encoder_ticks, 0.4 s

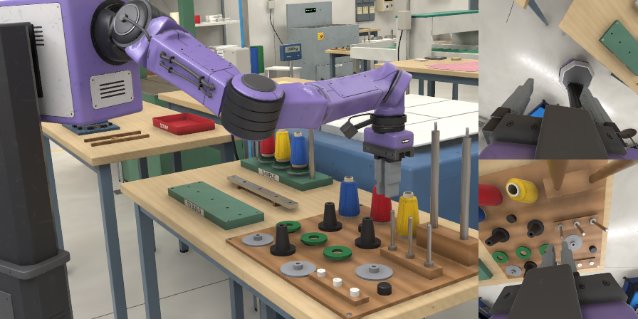R joints 151 119 32 93 -78 -111 49, 351 -603 146, -1 1 -100, -42 -91 0, 15. L joints 170 87 25 131 -34 -124 86, 360 329 364, 0 0 -100, 0 -100 0, 94. Torso joints 839. Base. Camera -784 -1088 534, 77 58 -25, 59 -81 -6
3766,3397,2407,3103,1156,785,2605,15,3987,3035,2336,3542,1660,642,3031,94,839,0,0,2048

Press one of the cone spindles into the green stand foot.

3773,3391,2366,3066,1120,857,2555,15,3987,3035,2336,3542,1660,642,3031,94,838,0,0,2048
